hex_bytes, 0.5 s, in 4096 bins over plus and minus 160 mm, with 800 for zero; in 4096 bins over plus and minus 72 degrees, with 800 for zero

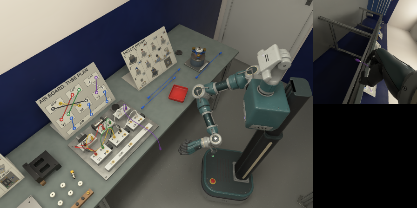R 153 1319 706, -74 40 54, -59 0 -81, 17, tips 17 25 106, 17 69 107, 7 43 74, -10 40 66, -22 39 60. Base. Camera 2100, 0 79 62, 100 0 0

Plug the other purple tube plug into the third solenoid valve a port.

9258078587FA7FE7FDD31800800800800800800800800800800800800800800800800800800
